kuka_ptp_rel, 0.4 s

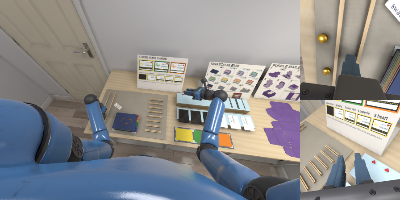R joints 11 17 92 49 -83 126, 630 -151 197, 46 67 -58, 78 -62 -10, 22. L joints 37 5 96 0 -101 -33, 393 448 38, 0 0 -100, 5 -100 0, 0. Torso joints 730. Base. Head 11 57. Camera 99 14 843, 53 11 -84, 20 -98 0

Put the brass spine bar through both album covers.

R: PTP_REL {A1 -0.04, A2 0.10, A3 -0.22, A4 -0.02, A5 0.07, A6 -0.04}
L: PTP_REL {A1 5.13, A2 -6.80, A3 8.16, A4 -0.02, A5 -1.39, A6 -5.14}
L: GRIP(28.0)
